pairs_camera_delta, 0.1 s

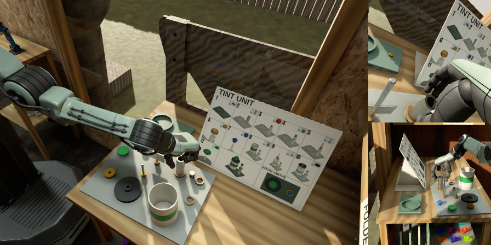R -12 131 839, -2 70 71, 82 -40 42, 48, tips 20 23 149, 31 90 150, 8 89 150, -13 48 80. Camera 770, 5 -71 -70

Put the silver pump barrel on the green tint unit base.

position x=+0 y=+0 z=+0 rotation rx=-0.1 ry=+0.2 rz=-0.1 grip=+1 thumb thumb_x=+0 thumb_y=+0 thumb_z=+0 index index_x=+0 index_y=-1 index_z=+0 middle middle_x=+0 middle_y=-1 middle_z=+0 ring ring_x=+0 ring_y=+0 ring_z=+0
